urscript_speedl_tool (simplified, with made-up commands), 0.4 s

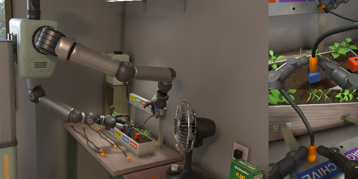R 153 540 1740, -13 86 49, -55 -48 69, 13, tips 0 -18 144, 23 80 145, 0 13 145, -23 85 142. L -4 607 1729, 95 20 26, 25 9 -96, 13, tips 0 17 144, 23 -78 145, 0 -14 145, -23 -78 145. Base. Camera 751, 1 22 97, 100 -5 0

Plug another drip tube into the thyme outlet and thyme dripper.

right: speedl(in_tool([-0.004, 0.002, -0.085, 0.01, -0.01, -0.03]), a=5)
right: rq_move(207)
right: set_thumb([0.000, -0.003, 0.000])
right: set_index([0.000, 0.028, -0.019])
right: set_middle([0.000, 0.008, 0.002])
right: set_ring([0.000, 0.024, -0.018])
left: speedl(in_tool([-0.016, -0.004, -0.083, 0.00, -0.06, 0.04]), a=5)
left: rq_move(209)
left: set_thumb([0.000, 0.005, -0.001])
left: set_index([0.000, -0.039, -0.022])
left: set_middle([0.000, -0.010, 0.002])
left: set_ring([0.000, -0.038, -0.022])
set_base([0.000, 0.000, 0.000])
